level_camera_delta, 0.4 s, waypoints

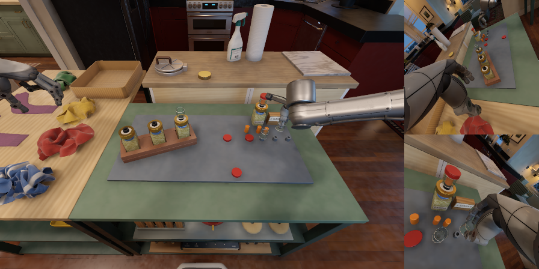R 343 482 535, 0 100 0, 57 0 82, 25, tips 15 30 134, 26 70 135, 6 71 135, -11 45 61. L -479 296 410, 0 100 0, -85 0 -53, 67, tips 12 -9 134, 25 -93 136, 7 -93 135, -11 -43 71. Base. Head 0 46. Camera 601, 0 72 69, 100 0 0

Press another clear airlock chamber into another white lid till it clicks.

R482481497500495500486t502521493i498489497m500490497r500500499 L500500500500500500501t500500500i500499500m499499500r500499500 B500500500
